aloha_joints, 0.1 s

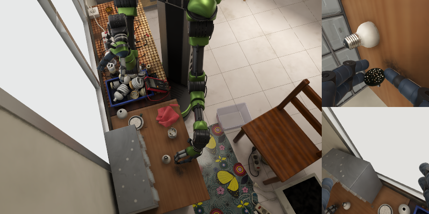R joints -29 44 144 13 -112 122, 528 -16 500, 86 1 -51, -12 -97 -21, 126, tips 0 -75 146, 12 74 147, -12 74 147. L joints 29 21 88 8 -87 -79, 661 414 51, 68 -45 -57, -21 63 -75, 25, tips 0 21 145, 12 -18 146, -12 -22 147. Torso joints 505. Camera 900 520 1443, -32 -24 -92, -49 87 -6
[0.513, 0.365, 1.531, 0.139, -1.514, -1.370, 0.19, 0.000, 0.021, 0.145, 0.012, -0.018, 0.146, -0.012, -0.022, 0.147, -0.499, 0.772, 2.513, 0.218, -1.962, 2.134, 1.00, 0.000, -0.075, 0.146, 0.012, 0.074, 0.147, -0.012, 0.074, 0.147, 0.505]

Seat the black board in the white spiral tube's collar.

[0.470, 0.245, 1.658, -0.004, -1.200, -1.629, 0.08, 0.000, 0.020, 0.145, 0.012, -0.018, 0.146, -0.012, -0.018, 0.146, -0.499, 0.772, 2.513, 0.219, -1.961, 2.134, 1.00, 0.000, -0.075, 0.146, 0.012, 0.074, 0.147, -0.012, 0.074, 0.147, 0.505]
